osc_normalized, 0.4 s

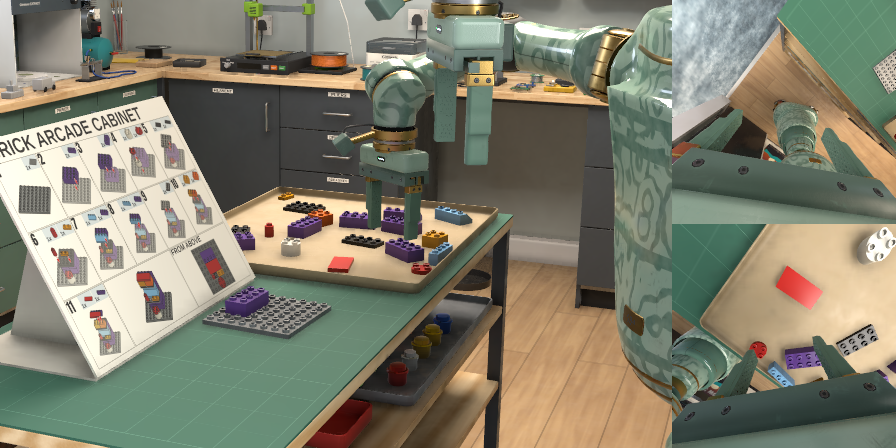R 390 -368 67, 0 1 -100, 47 -88 -1, 77. L 446 216 307, 0 0 -100, 0 -100 0, 110. Base. Camera 725 1259 499, -15 -96 -25, -99 15 1

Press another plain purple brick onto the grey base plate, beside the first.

[-0.159, -0.232, -0.069, -0.008, 0.000, -0.105, -0.41, 0.000, 0.000, 0.000, 0.000, 0.000, 0.000, -1.00, 0.000, 0.000, 0.000]
